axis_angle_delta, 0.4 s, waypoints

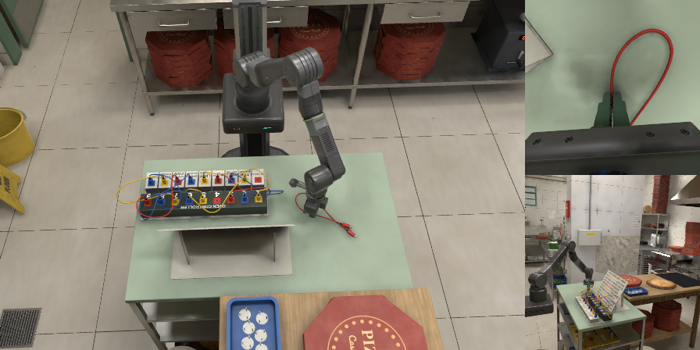R 585 213 15, 0 0 -100, -91 42 0, 3. Base. Camera 1490 17 1536, -58 1 -81, 3 100 -1

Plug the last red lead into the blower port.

position: -0.1 -0.1 -0.1; rotation: -0.35 -0.93 -0.12 0.1; gripper: 0.0
base: 0.0 0.0 0.0
